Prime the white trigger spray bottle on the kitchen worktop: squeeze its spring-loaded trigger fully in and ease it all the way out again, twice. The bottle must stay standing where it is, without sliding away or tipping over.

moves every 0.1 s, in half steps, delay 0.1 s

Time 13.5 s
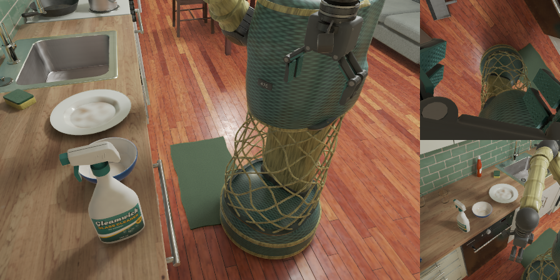C541 R554585385500600500428500570112e474516473

hold
R491502499496500499500
R479506495489500502500
R458512493481498504500
R441516491472496505500
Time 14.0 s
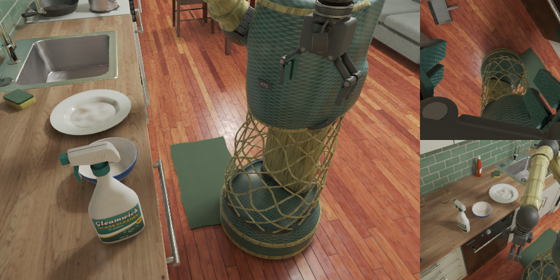C541 R547587384498599489428506569112e470516477

R427518489467494506500
R421520487466494508500
R423520486464494510500e459492564
R421520485466492511500
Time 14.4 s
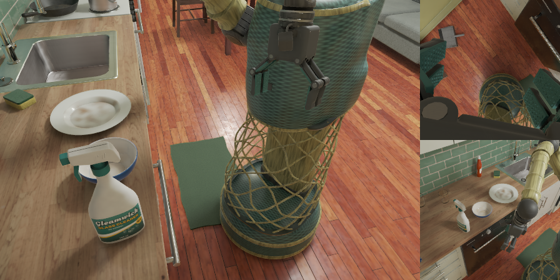C541 R532591381494594467424517563112e460515490

R423516486466492511500
R420518486466490511500
R418518485468488512500
R420516486469488510500
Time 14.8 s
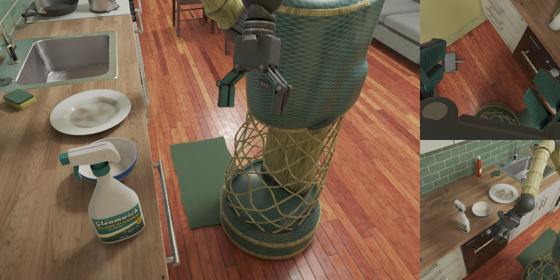C541 R515595378490582444418525551112e450517502

R421514485470488511500
R420514486470486511500
R420512486470484511500
R420512486470484511500
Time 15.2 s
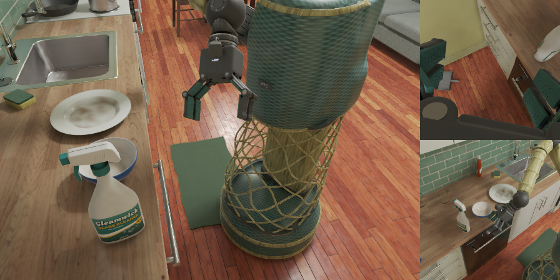C541 R497599375491567426411528536112e438524513

R420512486473482511500
R421510485473482511500
R421508487473480511500
R420508489474480509500e428592548
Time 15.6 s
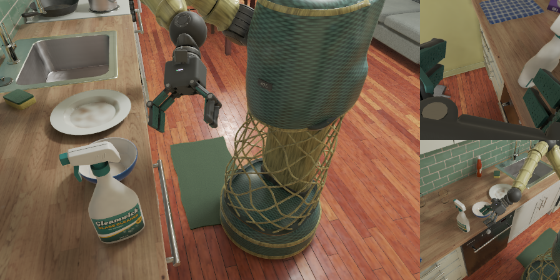C541 R477601372499548412404524514112e424538523

R420508489473478508500
R419508488474476506500
R419504488475476507500
R420502489475476507500
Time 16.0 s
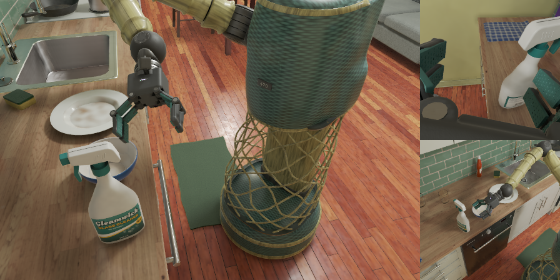C541 R461603370512533406402520495112e412557533

R419502491477474506500
R418502492478472504500
R424500494479474503500
R436498495482476502500
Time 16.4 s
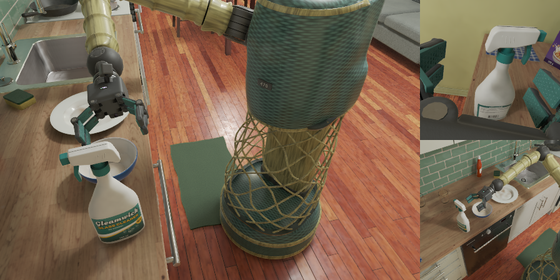C541 R442604369532517407405513470112e407570539

R451498498486482500500
R468498497490488500500
R482496498494492501500e498508496
R494496498e501496498
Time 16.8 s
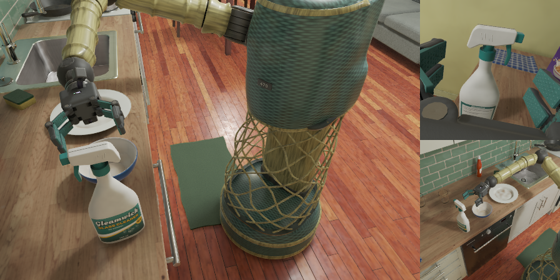C541 R435603368540512409408510461112e405575539

Re500500500
R503500499
hold
R508504488
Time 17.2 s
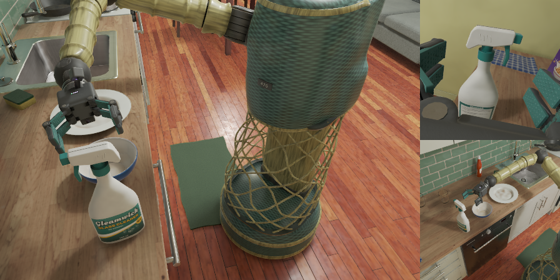C541 R435603368540512409409510461112e405575539

R522510471
R532516454
R533516441498502499500
R532512439
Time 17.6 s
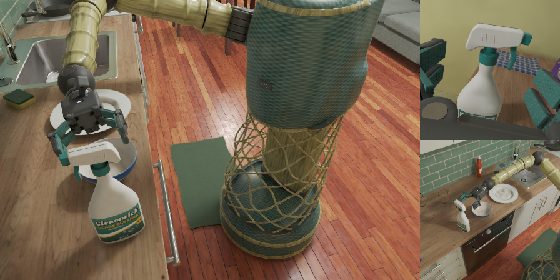C541 R442607357540511409408511461112e405579529

R528510444
R522504457e507502454
R516502470e507500466
R507500483
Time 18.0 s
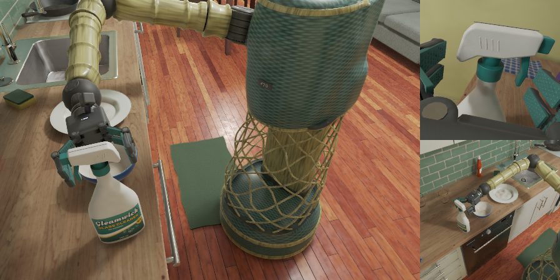C541 R445608349540511409408510461112e406581519

hold
hold
R502498501
hold
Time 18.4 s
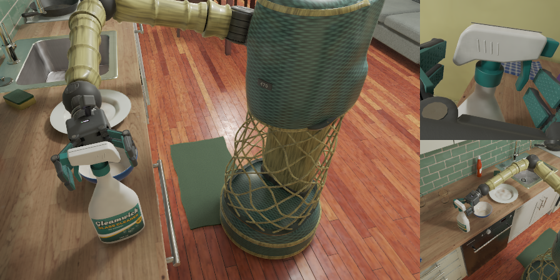C541 R446608348540511409408510462112e406582518

hold
R500500500500500500460
R502500501500500500460
R503500499500500500460
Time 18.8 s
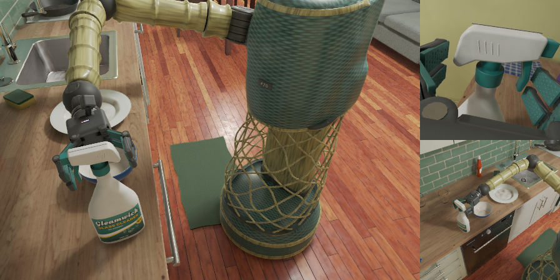C541 R446608348539511409408511462087e406582518

R501500498500500500473
hold
hold
R500500500501500503518
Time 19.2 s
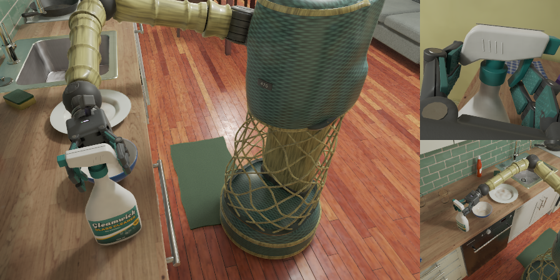C541 R446608348540511409408512462076e406582518

hold
R503500499
hold
hold
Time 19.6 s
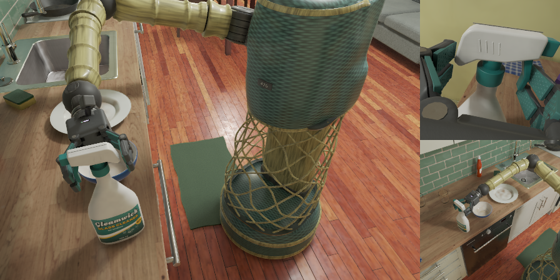C541 R446608348540511409408511462094e406581518

hold
hold
hold
hold
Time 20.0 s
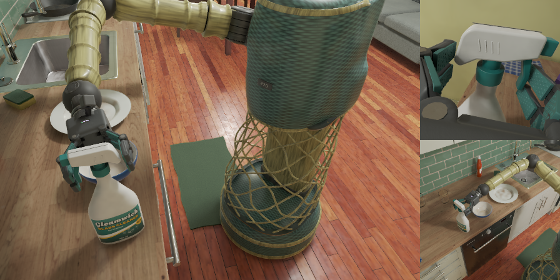C541 R446608348540511409408511462094e406581518

hold
hold
R502500501500500500466
hold
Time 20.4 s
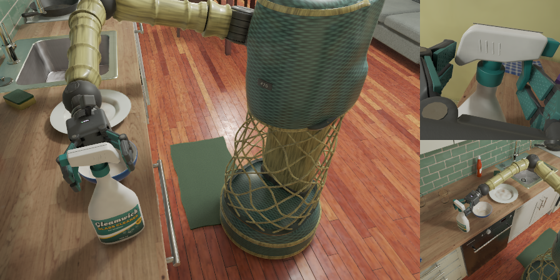C541 R446608348540511409408511462087e406581518

hold
hold
hold
hold
R501500498499500502535
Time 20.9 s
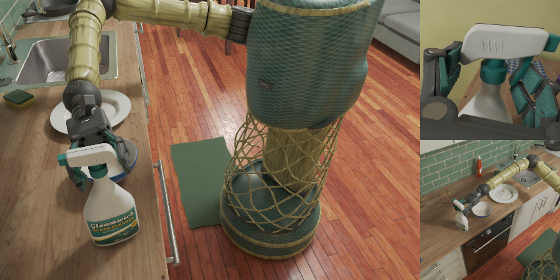C541 R446608349540511409408512462076e406581518

hold
hold
hold
hold
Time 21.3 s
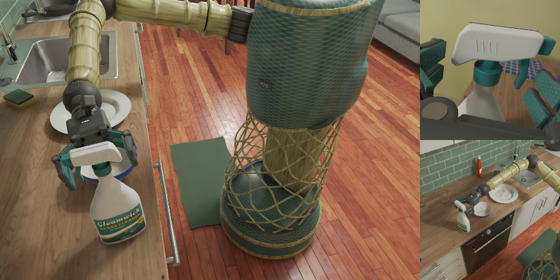C541 R446608348540511409408511461112e406581518

R500500500
hold
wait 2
R494498513
R487496530
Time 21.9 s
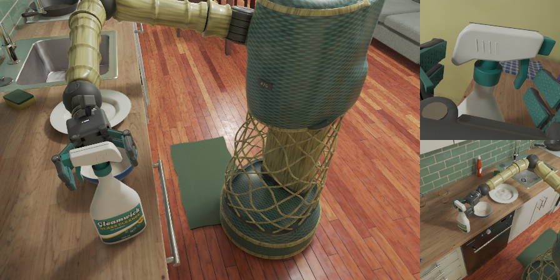C541 R445608349540511409408511462112e406581519

R478492550
R473492564
R468492575500500500500
R468490575
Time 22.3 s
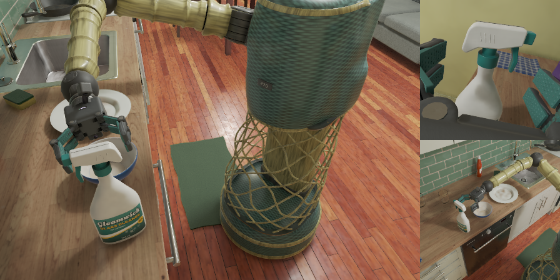C541 R438606365539511409408511462112e404579533

R471492563
R481494545
R493496522
R498500506
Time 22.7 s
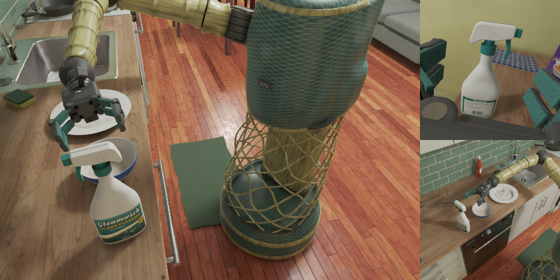C541 R435605373539511409408511462112e404578544

hold
hold
hold
hold
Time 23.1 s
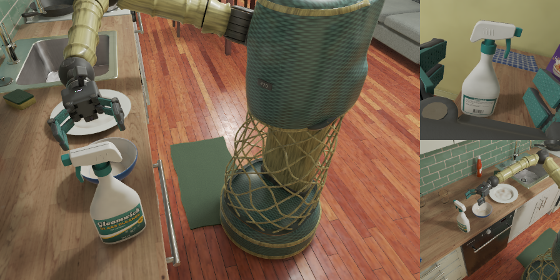C541 R435605374539511409408511462112e404578544

hold
hold
hold
hold
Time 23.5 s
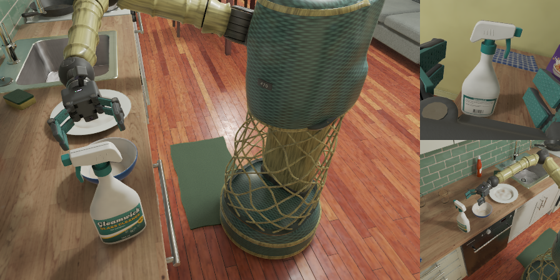C541 R435605374539511409408511462112e404578544

hold
hold
hold
hold
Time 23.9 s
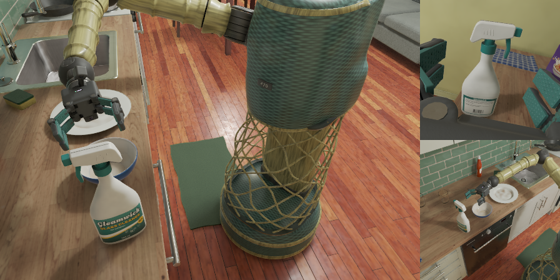C541 R435605374539511409408511462112e404578544

done
